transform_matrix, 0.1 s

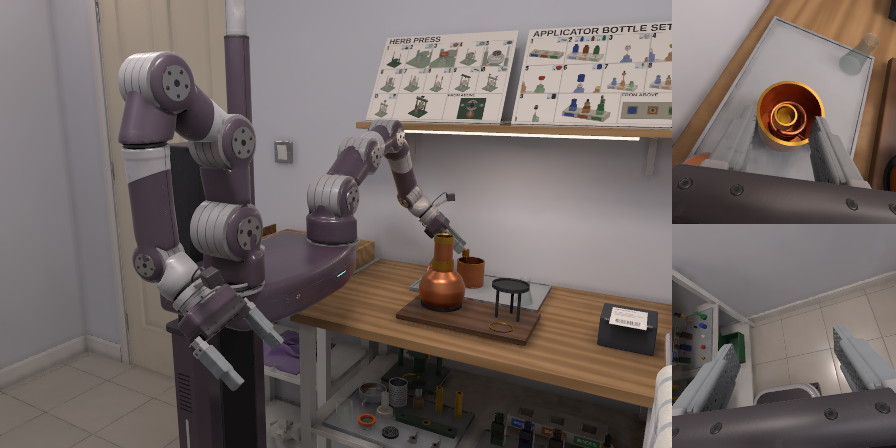R 211 -305 186, 72 16 -68, 0 -97 -23, 94. L 214 709 130, 71 19 -68, 26 -97 0, 54. Base. Camera 723 -923 591, -49 84 -23, 86 51 0
right matrix: 0.696 -0.001 0.718 0.211 -0.163 -0.974 0.156 -0.305 0.699 -0.225 -0.679 0.186; gripper: 0.094
left matrix: 0.661 0.256 0.705 0.214 0.174 -0.967 0.188 0.709 0.730 -0.002 -0.683 0.130; gripper: 0.054
base: 0.000 0.000 0.000

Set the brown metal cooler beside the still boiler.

right matrix: 0.696 -0.001 0.718 0.210 -0.163 -0.974 0.156 -0.305 0.699 -0.226 -0.679 0.186
left matrix: 0.660 0.259 0.705 0.228 0.174 -0.966 0.191 0.713 0.731 -0.004 -0.683 0.115
